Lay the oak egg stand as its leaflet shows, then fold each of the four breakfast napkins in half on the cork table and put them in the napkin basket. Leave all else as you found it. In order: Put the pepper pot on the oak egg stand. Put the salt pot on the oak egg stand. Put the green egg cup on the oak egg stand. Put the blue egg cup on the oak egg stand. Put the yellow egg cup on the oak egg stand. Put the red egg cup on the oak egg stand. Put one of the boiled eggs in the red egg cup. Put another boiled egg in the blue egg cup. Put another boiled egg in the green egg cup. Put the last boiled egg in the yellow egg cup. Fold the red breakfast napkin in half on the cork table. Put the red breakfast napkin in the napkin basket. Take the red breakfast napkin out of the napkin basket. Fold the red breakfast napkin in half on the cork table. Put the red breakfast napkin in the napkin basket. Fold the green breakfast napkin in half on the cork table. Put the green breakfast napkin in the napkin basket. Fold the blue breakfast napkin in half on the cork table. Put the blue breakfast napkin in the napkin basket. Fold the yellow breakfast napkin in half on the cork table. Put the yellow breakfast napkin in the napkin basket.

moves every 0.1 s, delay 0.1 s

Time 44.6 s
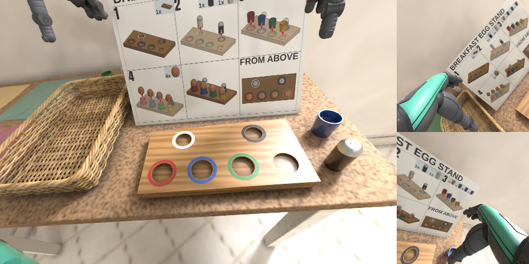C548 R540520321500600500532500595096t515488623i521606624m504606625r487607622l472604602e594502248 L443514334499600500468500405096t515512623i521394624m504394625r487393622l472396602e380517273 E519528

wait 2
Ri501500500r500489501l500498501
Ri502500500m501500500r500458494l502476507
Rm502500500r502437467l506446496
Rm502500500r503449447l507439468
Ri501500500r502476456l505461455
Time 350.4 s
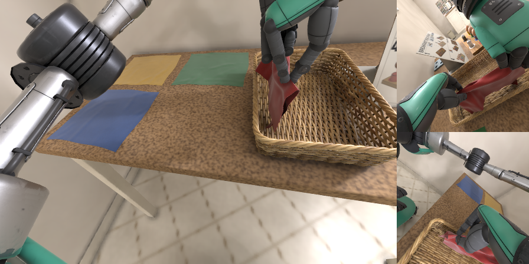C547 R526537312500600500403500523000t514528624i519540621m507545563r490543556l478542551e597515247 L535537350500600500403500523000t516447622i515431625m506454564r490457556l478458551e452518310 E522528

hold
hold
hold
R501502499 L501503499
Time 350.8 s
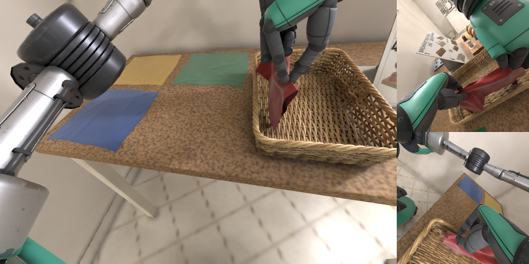C547 R526537312500600500403500523000t514528624i519540621m507545563r490543556l478542551e597515247 L535537350500600500403500523000t516447622i515431625m506454564r490457556l478458551e452518310 E522528

R503506498 L502506498
R504510498 L504509498
R505512498 L505512498
R506514497e506504494 L507514497
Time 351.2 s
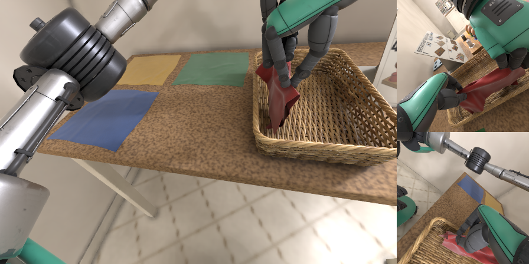C547 R527540312500600500403500523000t514528624i519540621m507545563r490543556l478542551e599517246 L536540350500600500403500523000t516447622i515431625m506454564r490457556l478458551e452520310 E522528

R508515496 L508515497
R510515496500500501500 L510515496500500501500
R511515496500500502500 L511515496500500502500
R512514496500500502500 L512514496501500502500
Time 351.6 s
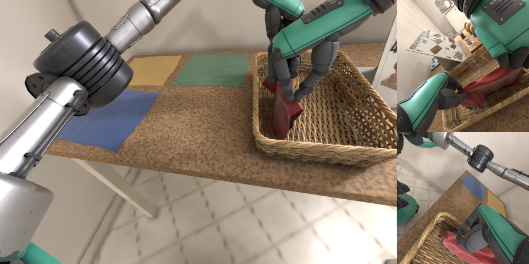C547 R530547311499600500403499523000t514528624i519540621m507545563r490543556l478542551e602520243 L539547349499600500403499523000t516447622i515431625m506454564r490457556l478458551e453523310 E522528

R513513496500500502500 L512514496501500502500
R513513496501500503500 L513513496501500502500
R513513496501500503500 L513513497501500503500
R514513496500500502500 L513513496501500503500
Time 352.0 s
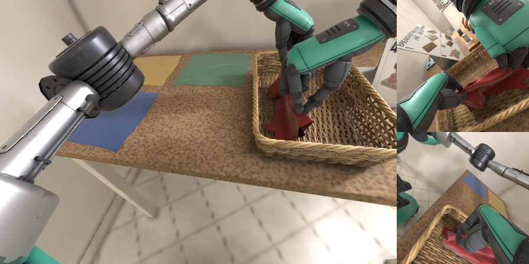C547 R535553309496600501403496523000t514528624i519540621m507545563r490543556l478542551e606525238 L544553347496600501403496523000t516447622i515431625m506454564r490457556l478458551e457525310 E522528

R514513496500500502500 L513513496501500502500
R513513496501500503500e507506488 L513512497501500502500
R513512497501500503500 L514512496501500503500
R515511496500500503500 L515512496
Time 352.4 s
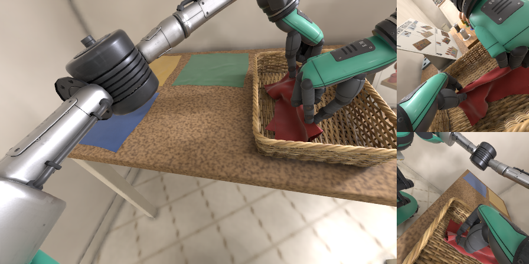C547 R541559308492600502403492523000t514528624i519540621m507545563r490543556l478542551e609529233 L550559346492600502403492523000t516447622i515431625m506454564r490457556l478458551e464526308 E522528

R514512496500500503500 L515512496501500502500
R513511497 L513510497501500503500
R511509497501500501500 L510508497
R508506498501500502500 L507506498500500501500
